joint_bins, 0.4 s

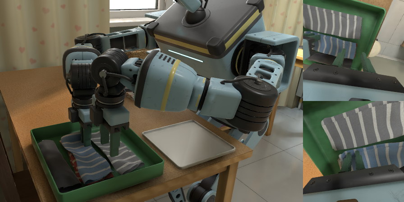R joints 120 7 -86 72 84 -93 -107, 571 -1 24, -1 -3 -100, 13 99 -3, 13. L joints 123 32 -79 84 91 -97 -135, 590 167 100, -2 -7 -100, 12 99 -8, 46. Torso joints 282. Base. Camera 924 728 506, -58 -71 -40, -78 62 5

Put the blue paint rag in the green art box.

128 129 128 129 128 128 128 45 128 128 128 128 128 128 128 108 128 128 128 128
